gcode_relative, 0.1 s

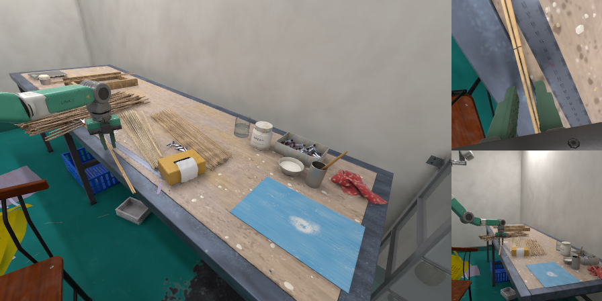R 542 144 25, 0 0 -100, 98 -21 0, 21. Base. Camera 271 -653 497, 68 50 -54, 63 -77 8

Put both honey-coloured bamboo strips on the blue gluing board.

G91 G1 X-0.1 Y0.7 Z-3.2
